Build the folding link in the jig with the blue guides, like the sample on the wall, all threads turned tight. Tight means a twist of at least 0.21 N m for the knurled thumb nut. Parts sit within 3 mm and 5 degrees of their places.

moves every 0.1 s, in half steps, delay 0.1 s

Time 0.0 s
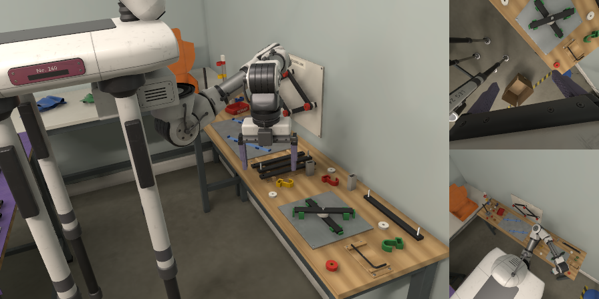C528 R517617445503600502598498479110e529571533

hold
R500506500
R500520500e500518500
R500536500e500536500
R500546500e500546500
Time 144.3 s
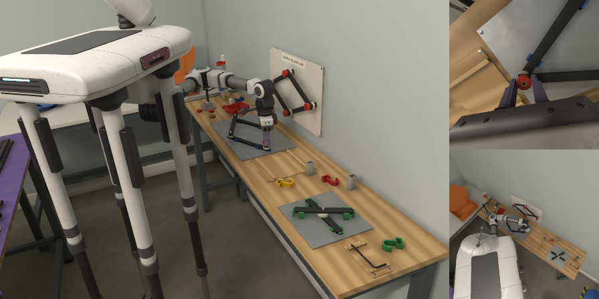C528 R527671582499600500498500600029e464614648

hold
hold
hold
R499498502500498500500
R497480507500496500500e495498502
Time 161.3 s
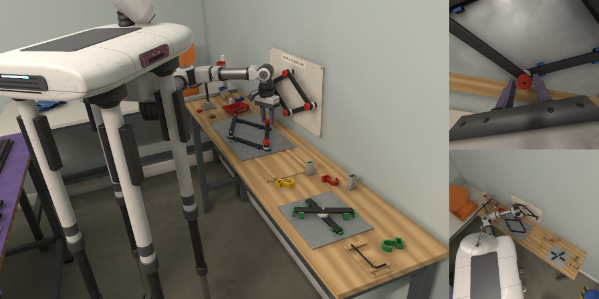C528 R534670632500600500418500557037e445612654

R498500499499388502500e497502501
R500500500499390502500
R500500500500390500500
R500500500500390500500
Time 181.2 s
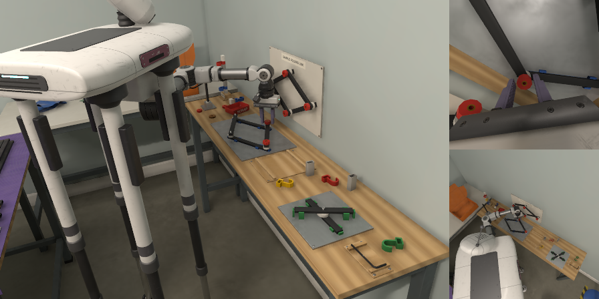C528 R534670632500600500402500520037e445612654

R500500500499390502500e499502502
R500500500497390501500
R500500500497390501500
R500500500499390502500
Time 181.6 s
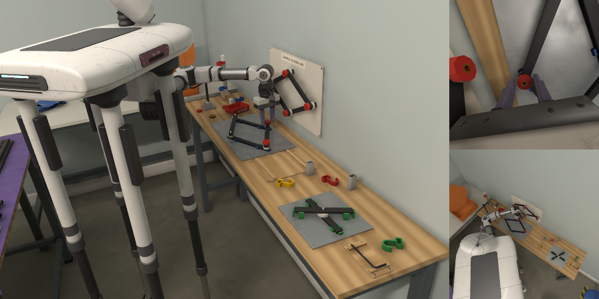C528 R534670632500600500418500443037e445612654

R500500500499390502500e502502501
R500500500500388500500
R500500500500396500500
R500500500500434500500
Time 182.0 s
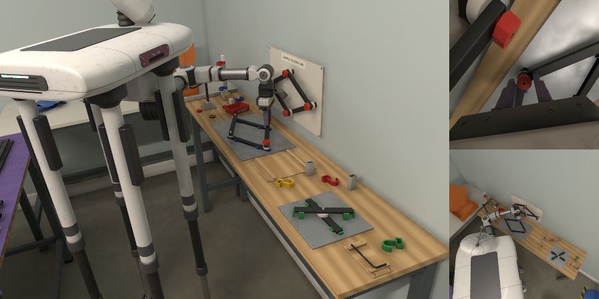C528 R534670632500600500485500401037e445612654

hold
hold
hold
R500500500500500500463
hold
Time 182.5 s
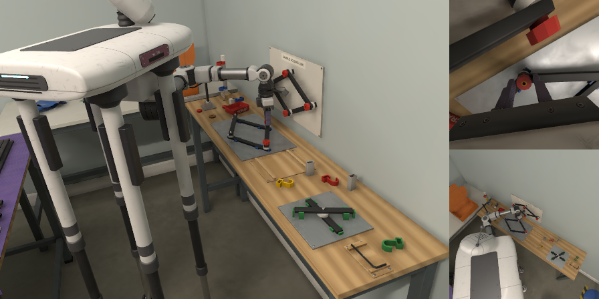C528 R534670632500600501504501400037e445612654

hold
hold
hold
hold
R500500500500524500500
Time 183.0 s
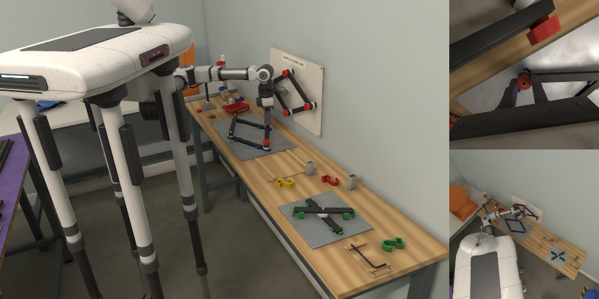C528 R534670632500600501504501400028e445612654

R500500500500568500500
R500500500500600500500
R500500500501610498500
R500500500501612498500e499506502
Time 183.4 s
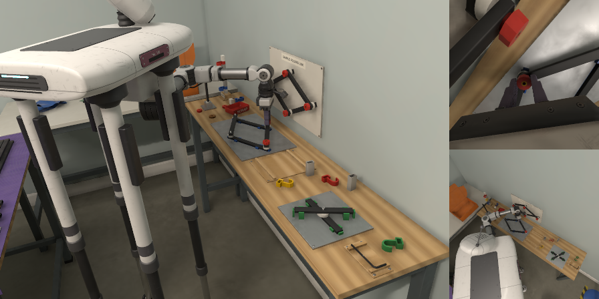C528 R534670632500600500454500411028e445612654

R500500500501612498500
R500500500501612498500
R502500501501610498500
R502500501503610499500
